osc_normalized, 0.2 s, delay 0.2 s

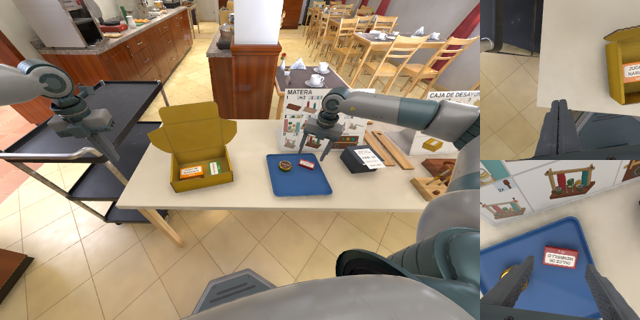R 535 -465 80, 0 0 -100, -67 -74 0, 85. L 611 295 199, 0 0 -100, -4 -100 0, 0. Base. Head -15 48. Camera 131 -22 607, 64 -18 -74, -27 -96 0

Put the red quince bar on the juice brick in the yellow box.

[0.001, 0.005, -0.132, 0.000, 0.000, 0.000, -0.32, 0.000, 0.000, 0.000, 0.000, 0.000, 0.000, 0.92, 0.000, 0.000, 0.000, 0.000, 0.000]
